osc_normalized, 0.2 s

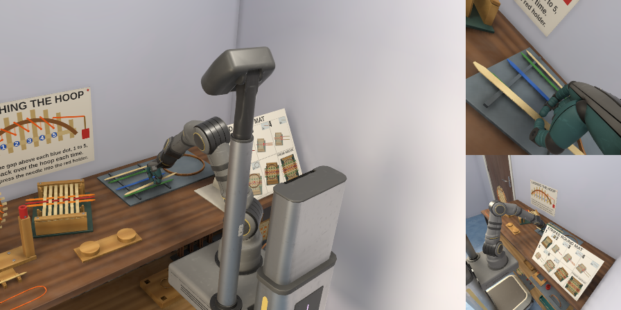R 534 -5 49, 1 1 -100, 100 -3 1, 0, tips 15 28 91, 15 47 92, 5 35 53. Base. Camera -763 869 990, 64 -62 -46, -67 -74 8

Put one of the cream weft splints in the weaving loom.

[-0.011, 0.160, 0.058, 0.050, 0.012, -0.177, 1.00, 0.000, 0.000, 0.000, 0.000, 0.000, 0.000, 0.000, 0.000, 0.000, 0.000, 0.000, 0.000]
